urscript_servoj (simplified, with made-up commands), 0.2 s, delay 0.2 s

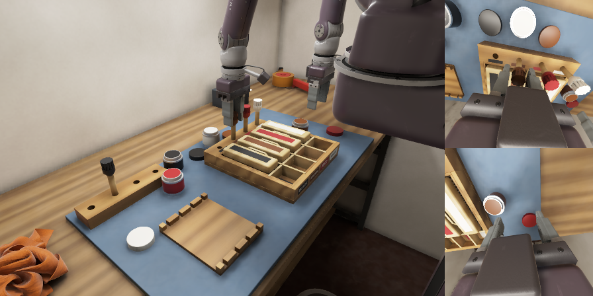R joints 25 36 44 96 0 3 -24, 342 -319 918, 1 0 -100, 0 -100 0, 70. L joints -29 58 25 66 0 32 29, 471 -34 924, 0 1 -100, 1 -100 -1, 38. Torso joints 867. Base. Camera -7 579 1276, 56 -66 -50, -77 -64 -2
right: servoj([0.4299, 0.6301, 0.7721, 1.6786, -0.0085, 0.0522, -0.4261])
right: rq_move(64)
left: servoj([-0.4975, 1.0078, 0.4347, 1.1512, -0.0063, 0.5510, 0.5139])
left: rq_move(151)
set_torso([0.867])
set_base([0.000, 0.000, 0.0000])

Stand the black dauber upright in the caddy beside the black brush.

right: servoj([0.4301, 0.6290, 0.7724, 1.6799, -0.0082, 0.0516, -0.4266])
left: servoj([-0.4961, 0.9929, 0.4375, 1.1620, -0.0036, 0.5506, 0.5098])
left: rq_move(153)
set_base([0.000, 0.000, -0.0003])
